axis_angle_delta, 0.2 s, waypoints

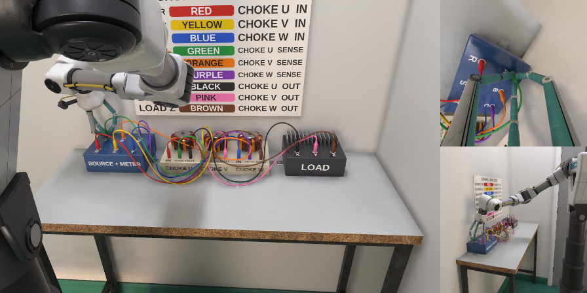R 697 -25 90, 34 -5 -94, 92 -20 35, 6, tips 0 -9 198, 7 6 199, -7 6 199. Base. Camera -383 -293 616, 86 -10 -50, -14 -99 -3

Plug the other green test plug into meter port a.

position: -0.1 -0.1 -0.1; rotation: -0.56 0.75 -0.36 0.3; gripper: 2.4; thumb: 0.0 -1.3 0.1; index: 1.2 0.5 0.0; middle: -1.2 0.5 0.0
base: 0.0 0.0 0.0
